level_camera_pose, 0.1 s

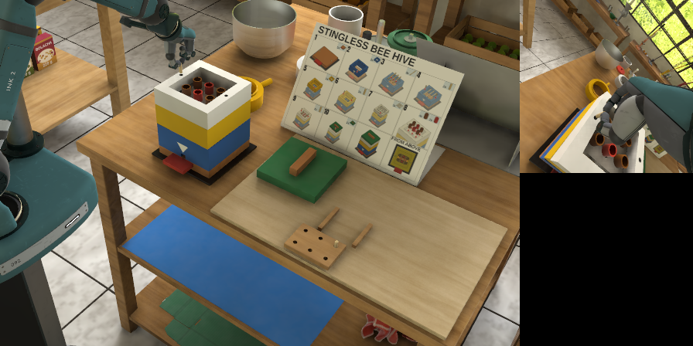R -164 816 1329, 0 100 -1, 52 0 85, 0, tips 17 35 106, 19 54 108, 7 44 65. Base. Camera 1053, 2 66 75, 100 -4 0
R459704582500600499552500585000t500500500i500500500m500500500 B500500500

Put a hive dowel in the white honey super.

R459704582499600499552501585000t501503498i501496498
